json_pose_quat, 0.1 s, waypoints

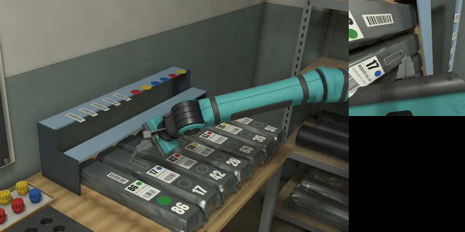R 909 260 132, 69 -22 -69, 66 -21 72, 0. Camera 509 1312 782, 25 -87 -43, -95 -30 5
{"arm": {"position": [0.909, 0.260, 0.132], "rotation": [0.315, 0.742, 0.544, 0.232], "gripper": 0.000}}

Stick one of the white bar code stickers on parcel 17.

{"arm": {"rotation": [0.315, 0.742, 0.545, 0.231]}}
